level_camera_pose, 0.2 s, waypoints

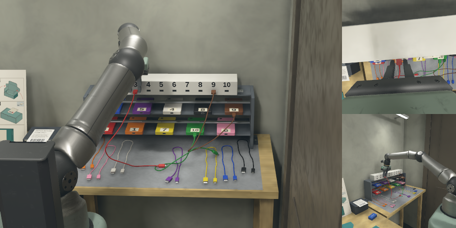R -153 740 1913, 2 97 24, 100 0 -9, 23. Camera 978, -1 40 91, 100 3 0
R462685728502597524600500491023

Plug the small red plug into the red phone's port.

R461681724502597524600500491023
